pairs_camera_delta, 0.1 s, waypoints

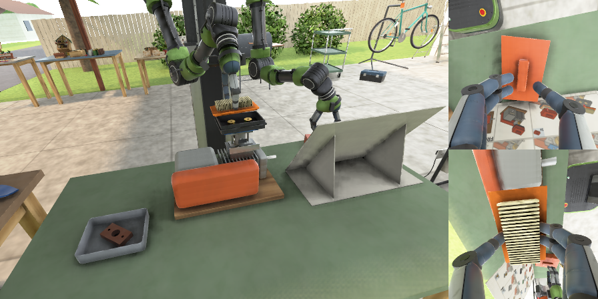R 27 -148 681, 10 87 47, -15 -46 88, 49, tips 0 -35 145, 12 31 146, -12 31 146. L 417 -81 929, 5 85 52, 100 -1 -7, 32, tips 0 25 146, 12 -24 147, -12 -24 147. Base. Camera 532, -6 -85 -52

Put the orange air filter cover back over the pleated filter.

R: position x=+21 y=+12 z=+7 rotation rx=-0.8 ry=-2.2 rz=-1.9 grip=-14 thumb thumb_x=+0 thumb_y=+16 thumb_z=-3 index index_x=+0 index_y=-13 index_z=-3 middle middle_x=+0 middle_y=-13 middle_z=-3 | L: position x=+0 y=-1 z=+0 rotation rx=-0.2 ry=+0.5 rz=+0.0 grip=-1 thumb thumb_x=+0 thumb_y=+0 thumb_z=+0 index index_x=+0 index_y=+0 index_z=+0 middle middle_x=+0 middle_y=+0 middle_z=+0 | base forward=+0 left=+0 turn_left=+0.1
